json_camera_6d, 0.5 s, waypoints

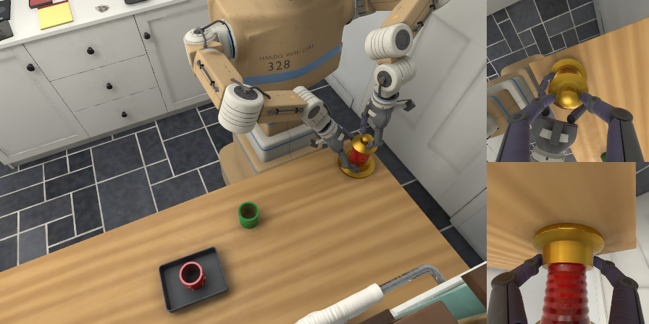R 362 -13 993, 71 54 45, 27 -80 53, 72, tips 0 -45 146, 0 44 147. L 360 -71 908, 5 57 82, 9 82 -57, 38, tips 0 27 146, 0 -27 147. Base. Camera 860, -5 -56 -82
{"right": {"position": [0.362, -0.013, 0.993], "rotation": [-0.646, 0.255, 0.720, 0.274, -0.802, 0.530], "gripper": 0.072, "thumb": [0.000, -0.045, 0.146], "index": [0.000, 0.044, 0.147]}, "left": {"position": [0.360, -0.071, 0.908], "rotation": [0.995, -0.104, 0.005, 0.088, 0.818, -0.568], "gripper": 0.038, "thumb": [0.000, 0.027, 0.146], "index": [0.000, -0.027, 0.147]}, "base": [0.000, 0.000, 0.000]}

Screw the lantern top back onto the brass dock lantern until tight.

{"right": {"position": [0.362, -0.012, 0.993], "rotation": [-0.646, 0.255, 0.720, 0.274, -0.802, 0.530], "gripper": 0.058, "thumb": [0.000, -0.006, 0.136], "index": [0.000, -0.009, 0.128]}, "left": {"position": [0.361, -0.071, 0.908], "rotation": [0.354, -0.780, 0.517, 0.934, 0.262, -0.244], "gripper": 0.038, "thumb": [0.000, 0.027, 0.146], "index": [0.000, -0.027, 0.146]}, "base": [0.000, 0.000, 0.000]}
